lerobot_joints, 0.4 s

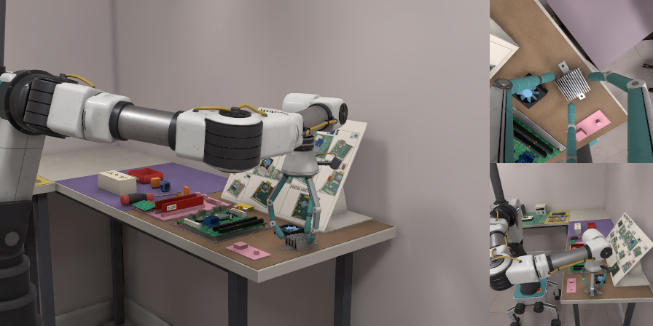R joints 79 71 -71 89 -96 92 1, 537 -428 30, 0 0 -100, -96 -28 0, 69, tips 0 -41 200, 35 21 199, -35 21 199. Torso joints 267. Base. Camera -540 -1380 510, 67 71 -21, 73 -69 0
{"j1.pos": 78.5, "j2.pos": 71.0, "j3.pos": -70.8, "j4.pos": 88.6, "j5.pos": -96.3, "j6.pos": 92.2, "j7.pos": 0.6, "grip.pos": 39, "thumb_x.pos": 0.0, "thumb_y.pos": -41.1, "thumb_z.pos": 199.8, "index_x.pos": 35.1, "index_y.pos": 20.5, "index_z.pos": 199.4, "middle_x.pos": -35.4, "middle_y.pos": 20.5, "middle_z.pos": 199.4, "t1.pos": 267.3, "forward.pos": 0.0, "left.pos": 0.0, "turn_left.pos": 0.0}

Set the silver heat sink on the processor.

{"j1.pos": 77.5, "j2.pos": 70.9, "j3.pos": -71.1, "j4.pos": 88.6, "j5.pos": -96.6, "j6.pos": 90.8, "j7.pos": 0.6, "grip.pos": 39, "thumb_x.pos": 0.0, "thumb_y.pos": -40.6, "thumb_z.pos": 199.8, "index_x.pos": 35.4, "index_y.pos": 20.8, "index_z.pos": 199.4, "middle_x.pos": -35.8, "middle_y.pos": 20.6, "middle_z.pos": 199.4, "t1.pos": 267.3, "forward.pos": 0.0, "left.pos": 0.0, "turn_left.pos": 0.0}
